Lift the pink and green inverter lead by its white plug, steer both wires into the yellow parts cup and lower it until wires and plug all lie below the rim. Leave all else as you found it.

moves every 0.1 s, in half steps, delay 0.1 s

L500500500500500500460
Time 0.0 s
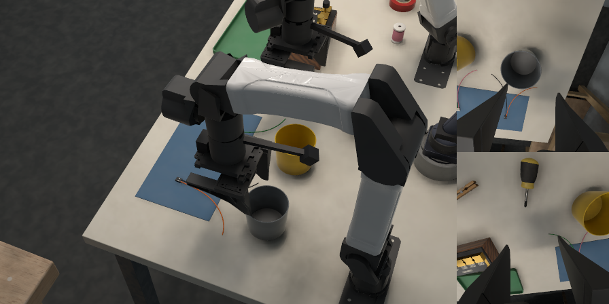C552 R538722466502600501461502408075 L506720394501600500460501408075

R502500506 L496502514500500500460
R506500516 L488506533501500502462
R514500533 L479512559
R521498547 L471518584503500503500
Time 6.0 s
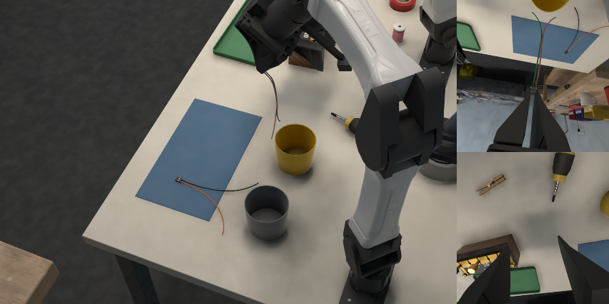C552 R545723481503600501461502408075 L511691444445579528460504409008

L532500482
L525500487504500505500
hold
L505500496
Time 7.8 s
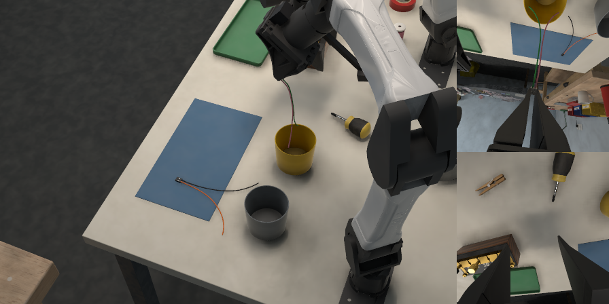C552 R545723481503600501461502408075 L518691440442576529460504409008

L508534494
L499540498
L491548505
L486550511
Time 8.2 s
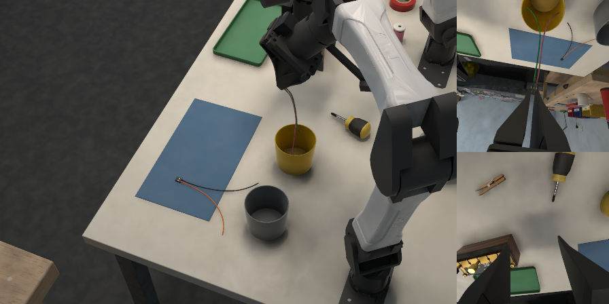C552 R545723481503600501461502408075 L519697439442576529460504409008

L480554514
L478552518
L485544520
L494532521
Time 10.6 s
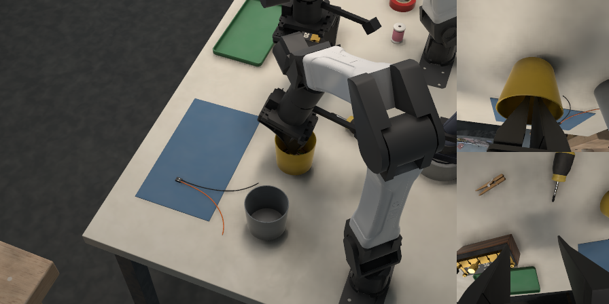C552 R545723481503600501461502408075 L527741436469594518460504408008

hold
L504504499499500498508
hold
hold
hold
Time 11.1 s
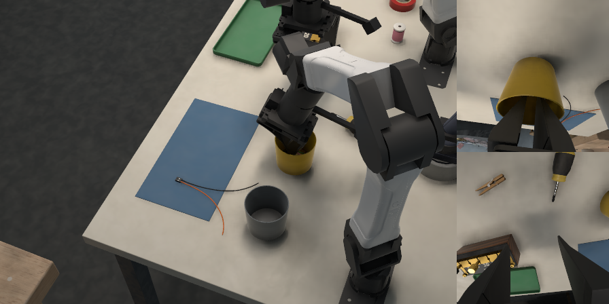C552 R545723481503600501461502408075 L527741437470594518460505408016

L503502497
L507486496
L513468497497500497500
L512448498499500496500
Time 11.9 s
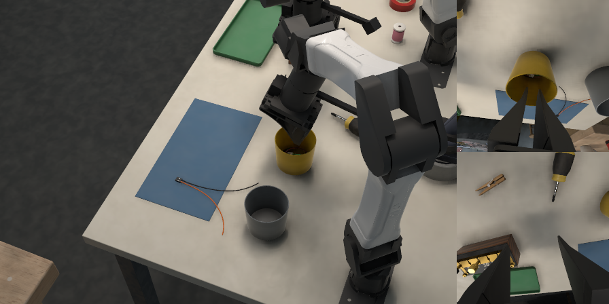C552 R545723481503600501461502408075 L529730436473595515460504408016

L503452497495500491500
L502458499495500491500
L502462499495500491500
L502470499496500493500
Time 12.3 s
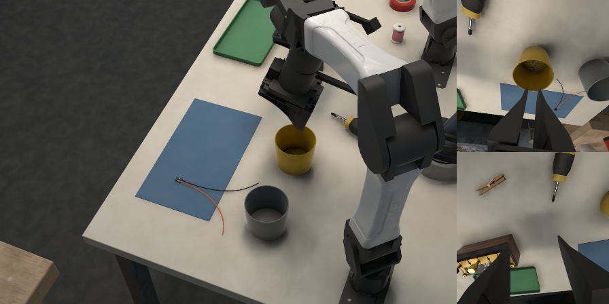C552 R545723481503600501461502408075 L529721436478597514461504408016

L502478499498500494500
L503488500
hold
L500498500
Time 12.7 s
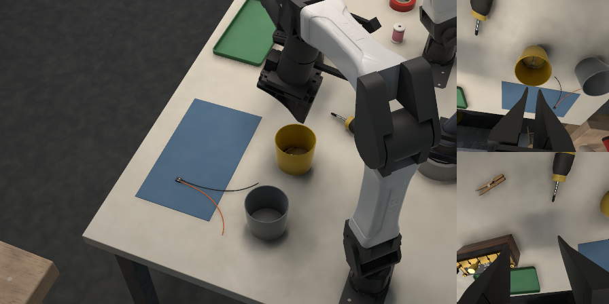C552 R545723481503600501461502408075 L530716436482598512461504408016

hold
L501500502499500498540
L501500502499500498540
L500498500500500497540
L500498500502500499534
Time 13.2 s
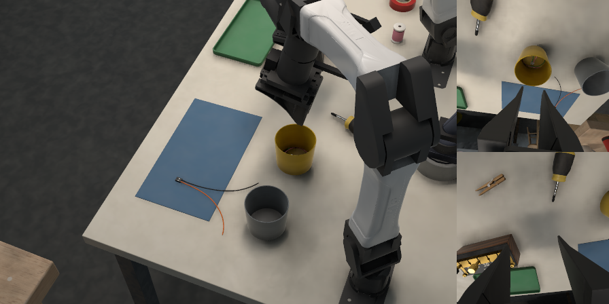C552 R545723481503600501461502408075 L530716436482598511461503408041

hold
hold
hold
hold
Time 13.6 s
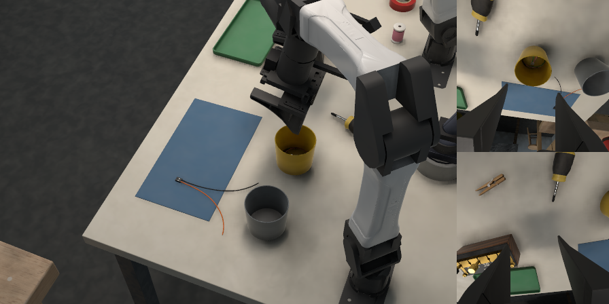C552 R545723481503600501461502408075 L530716436482598512461504408075

hold
hold
hold
hold
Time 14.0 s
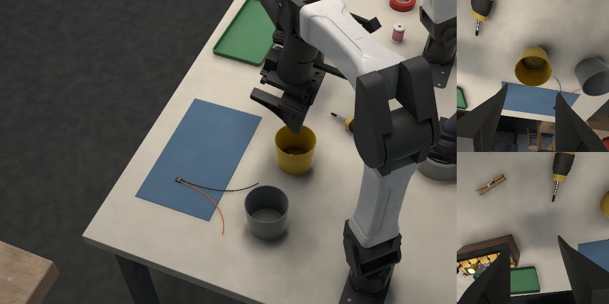C552 R545723481503600501461502408075 L530716436482598512461504408075

hold
hold
hold
hold
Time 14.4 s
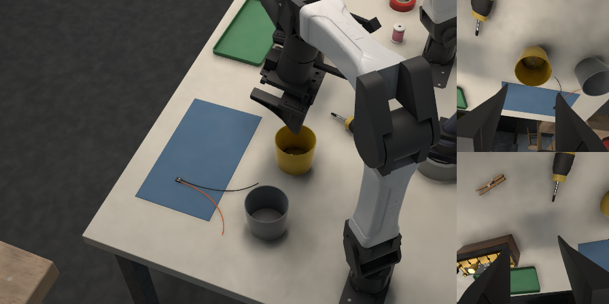C552 R545723481503600501461502408075 L530716436482598512461504408075

done
